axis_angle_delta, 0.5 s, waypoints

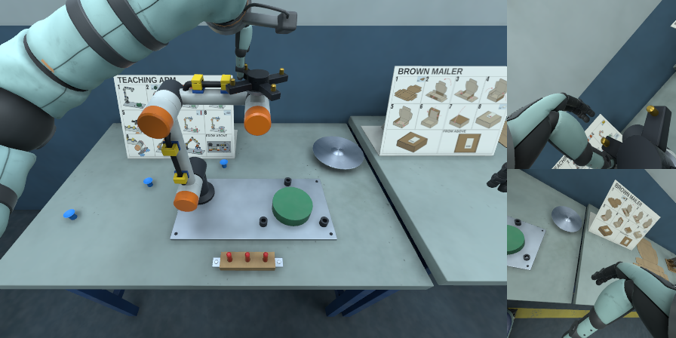R 337 -347 327, -28 19 -94, 78 -53 -34, 81, tips 13 -10 103, 18 89 104, 3 90 105. L 595 20 414, 34 0 -94, -94 5 -34, 61, tips 11 0 104, 18 -74 105, 3 -73 105. Base. Head 0 36. Camera 172 0 554, 69 0 -72, 0 -100 0

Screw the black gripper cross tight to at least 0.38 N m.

right position: 0.0 -0.1 0.0; rotation: 0.98 0.18 0.02 0.1; thumb: 0.0 0.0 0.0; index: 0.0 0.0 0.0
left position: -2.7 -7.0 -0.2; rotation: -0.18 -0.65 0.74 1.4; gripper: 5.4; thumb: 0.2 -0.7 0.1; index: -0.1 0.0 0.0; middle: 0.0 -0.1 0.0
base: 0.0 0.0 0.0
